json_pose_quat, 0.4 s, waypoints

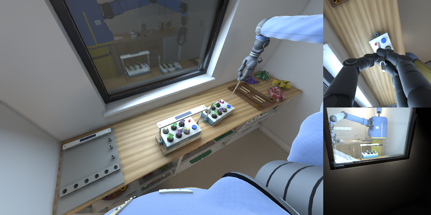R 779 -822 364, -1 1 -100, -99 15 1, 0, tips 0 -5 175, 15 7 177, -15 6 177. Base. Camera 135 -28 885, 66 -14 -74, -21 -98 -1
{"arm": {"position": [0.779, -0.822, 0.364], "rotation": [0.001, -0.651, 0.759, 0.008], "gripper": 0.000, "thumb": [0.000, -0.005, 0.175], "index": [0.015, 0.007, 0.177], "middle": [-0.015, 0.006, 0.177]}, "base": [0.000, 0.000, 0.000]}

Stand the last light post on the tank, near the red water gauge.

{"arm": {"position": [0.786, -0.856, 0.325], "rotation": [-0.002, -0.651, 0.759, 0.001], "thumb": [0.000, 0.000, 0.173], "index": [0.015, 0.004, 0.175], "middle": [-0.015, 0.002, 0.175]}}
